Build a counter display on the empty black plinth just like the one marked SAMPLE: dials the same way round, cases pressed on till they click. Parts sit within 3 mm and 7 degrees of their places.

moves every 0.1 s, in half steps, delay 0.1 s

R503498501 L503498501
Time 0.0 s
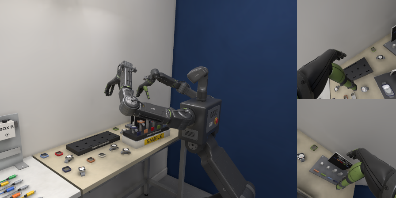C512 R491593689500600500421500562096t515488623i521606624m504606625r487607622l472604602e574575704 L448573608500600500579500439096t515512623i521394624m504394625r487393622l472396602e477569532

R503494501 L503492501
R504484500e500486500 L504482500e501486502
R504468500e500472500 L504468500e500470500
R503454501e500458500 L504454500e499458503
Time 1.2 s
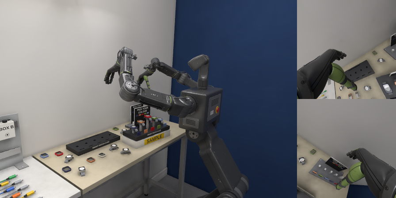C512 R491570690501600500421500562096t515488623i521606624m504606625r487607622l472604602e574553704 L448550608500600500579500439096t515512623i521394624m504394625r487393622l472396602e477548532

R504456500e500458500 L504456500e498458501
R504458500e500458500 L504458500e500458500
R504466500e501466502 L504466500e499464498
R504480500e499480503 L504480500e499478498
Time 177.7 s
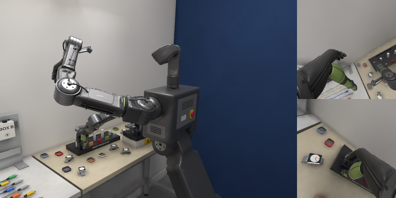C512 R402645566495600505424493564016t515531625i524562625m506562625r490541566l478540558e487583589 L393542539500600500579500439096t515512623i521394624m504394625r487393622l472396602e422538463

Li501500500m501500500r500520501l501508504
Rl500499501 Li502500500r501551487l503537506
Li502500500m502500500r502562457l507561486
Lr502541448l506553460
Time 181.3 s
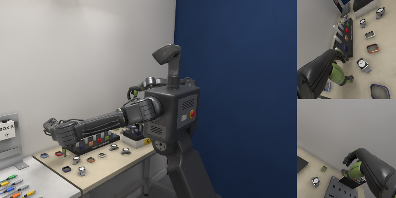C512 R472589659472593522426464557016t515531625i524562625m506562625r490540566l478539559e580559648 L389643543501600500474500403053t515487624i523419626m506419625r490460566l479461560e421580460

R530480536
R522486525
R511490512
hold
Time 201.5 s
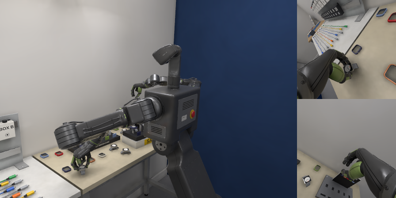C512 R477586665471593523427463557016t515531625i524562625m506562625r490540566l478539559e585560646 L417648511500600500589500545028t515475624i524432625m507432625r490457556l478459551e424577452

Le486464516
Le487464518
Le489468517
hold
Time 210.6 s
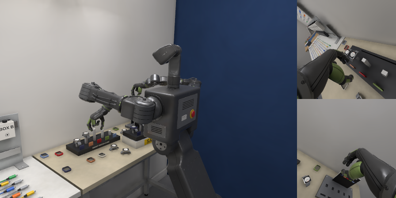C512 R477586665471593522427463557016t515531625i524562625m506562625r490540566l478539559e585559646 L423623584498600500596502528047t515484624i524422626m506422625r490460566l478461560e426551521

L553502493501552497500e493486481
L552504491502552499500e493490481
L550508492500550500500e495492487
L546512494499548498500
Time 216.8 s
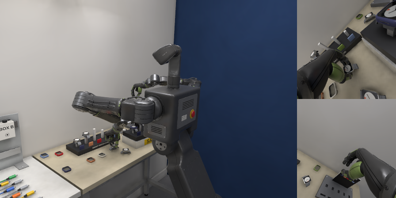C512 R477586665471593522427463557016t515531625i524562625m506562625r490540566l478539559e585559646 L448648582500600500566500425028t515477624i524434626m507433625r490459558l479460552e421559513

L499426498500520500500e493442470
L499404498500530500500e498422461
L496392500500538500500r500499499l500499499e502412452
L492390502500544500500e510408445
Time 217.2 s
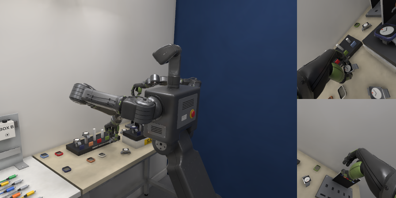C512 R477586665471593522427463557016t515531625i524562625m506562625r490540566l478539559e585559646 L448631583500600500551500414028t515477624i524434626m507433625r490459557l478459552e421543505

L488392504500546500500e514416445
L484398504500546500500e521422449
L477404508502544499500
L470414511502540499500
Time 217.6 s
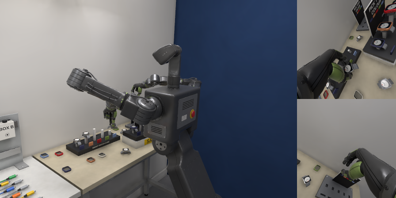C512 R477586665471593522427463557016t515531625i524562625m506562625r490540566l478539559e585559646 L445609584500600500520500402028t515477624i524434626m507433625r490458556l478458551e425527494

L464428514503538501500
L461444516502536499500
L455462517500532500500
L449476520500530500500
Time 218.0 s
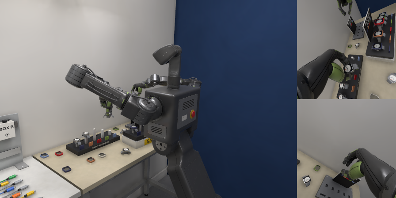C512 R477586665471593523427463557016t515531625i524562625m506562625r490540566l478539559e585559646 L437595588501600502493502400028t515477624i524434626m507433625r490458556l478458551e422531490

L443492525500532500500
L436506529501534502500
L440520527503534501500
L448530521502530499500e495552543
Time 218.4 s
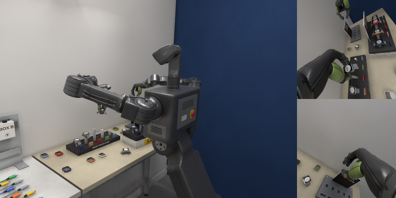C512 R477586665471593523427463557016t515531625i524562625m506562625r490540566l478539559e585559646 L424594594501600502470502405028t515477624i524434626m507433625r490458556l478458551e419544497

L458542515502528499500
L466556513501528502500
L475568508501528502500
L483570507501526502500
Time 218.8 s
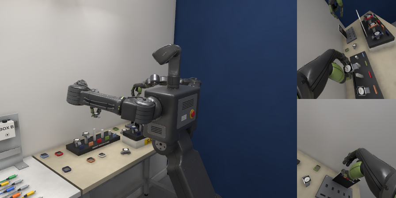C512 R477586665471593523427463557016t515531625i524562625m506562625r490540566l478539559e586559646 L416605598502600502451503413028t515477624i524434626m507433625r490458556l478458551e419555506

L489562501503520501500
L497548499503514501500
L500532496501510502500e505518518
L503522496e504508516
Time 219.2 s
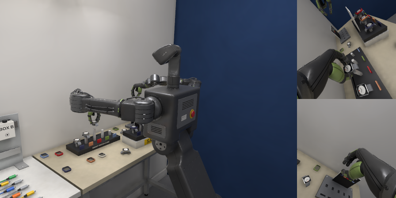C512 R477586665471593522427463557016t515531625i524562625m506562625r490540566l478539559e586559646 L413617599502600503439504421028t515477624i524434626m507433625r490458556l478458551e420563510

L501512497
L500506496500500500500
hold
hold
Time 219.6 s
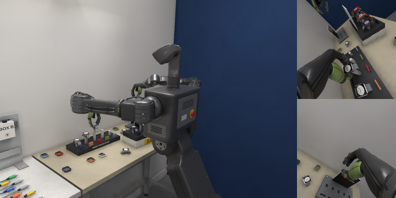C512 R477586665471593522427463557016t515531625i524562625m506562625r490540566l478539559e586559646 L413620599502600503438504422028t515477624i524434626m507433625r490458556l478458551e420564511

L501496497
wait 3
L501502497501502502500
L501506497
L503506496
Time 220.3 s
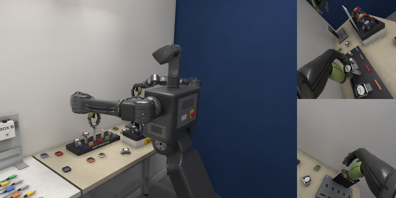C512 R477586665471593522427463557016t515531625i524562625m506562625r490540566l478539559e586559646 L413620599501600503437503422028t515477624i524434626m507433625r490458556l478458551e420564511

L503504496
L500504496
L500506496
L501506497
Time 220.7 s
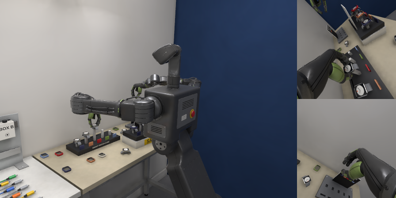C512 R477586665471593522427463557016t515531625i524562625m506562625r490540566l478539559e586559646 L413622599501600503437503422028t515477624i524434626m507433625r490458556l478458551e420565511

L501504497
hold
hold
L501498497
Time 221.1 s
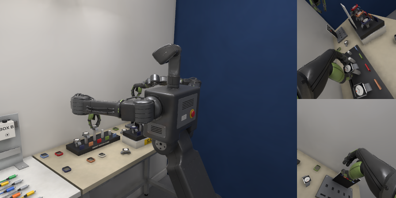C512 R477586665471593522427463557016t515531625i524562625m506562625r490540566l478539559e586559646 L413623599501600503437503422028t515477624i524434626m507433625r490458556l478458551e420565511

hold
Lt503488497r500499499
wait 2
L502502495
L502506495
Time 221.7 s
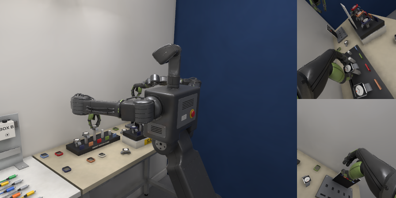C512 R477586665471593522427463557016t515531625i524562625m506562625r490540566l478539559e586559646 L413623599501600503437503422028t516477624i524434626m507433625r490457556l478458551e420566511

L501508497
L501504497
hold
Lt500488498
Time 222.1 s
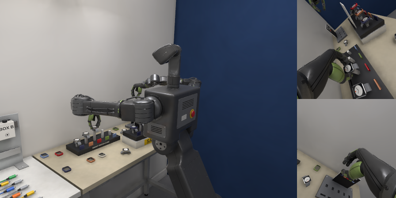C512 R477586665471593522427463557016t515531625i524562625m506562625r490540566l478539559e586559646 L413625599501600503437503422028t516477624i524434626m507433625r490457556l478458551e421566511

hold
hold
Lt501494499i499504499m500502499
Lt501500500i500499500m500501500
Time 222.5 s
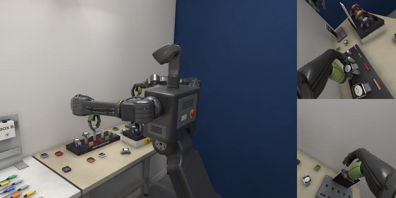C512 R477586665471593522427463557016t515531625i524562625m506562625r490540566l478539559e586559646 L414625599501600503437503422028t515477624i524434626m507433625r490457556l478458551e420566511

Lt501502500i500498500m500498500
L501500497t500504500i500496500m500496500
Lt500508500i500489500m500490500r500501502l500501501
Lr500502506l501503503
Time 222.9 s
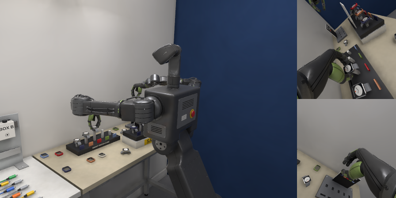C512 R477586665471593522427463557016t515531625i524562625m506562625r490540566l478539559e586559646 L413625599501600503437503422035t516480625i524430626m507430625r490457556l478458551e421567511

Lt499503500i500494500r500501504l501502505
Lt499499500r500503504
Lr500501505l500500502
Ll500500502
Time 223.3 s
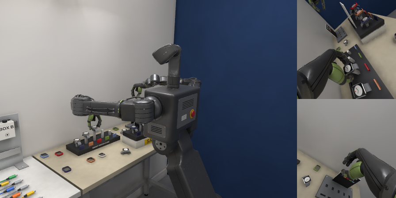C512 R477586665471593522427463557016t515531625i524562625m506562625r490540566l478539559e586559646 L413625599501600503437503422047t515484625i524422626m507422625r490461562l479461556e421567511

Lr500499504
Ll500500502
hold
L501492497l500500502
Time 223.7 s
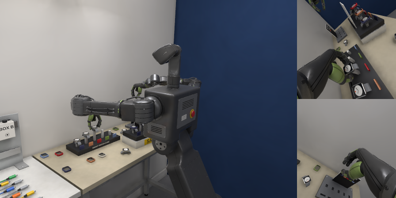C512 R477586665471593522427463557016t515531625i524562625m506562625r490540566l478539559e586559646 L413625599501600503437503422047t515484625i524422626m507422625r490460566l478461558e421567511

L501480497
L503468496
L503458494500496500500
L509450491501492502500l501500500e494466485
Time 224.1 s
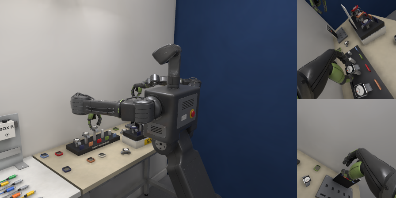C512 R477586665471593522427463557016t515531625i524562625m506562625r490540566l478539559e586559646 L414619599501600503438503421047t515484625i524422626m507422625r490460566l478461559e420564510

L518444486501490502500e492458475
L531446482501488502500
L542454476501484502500
L553462468501480502500
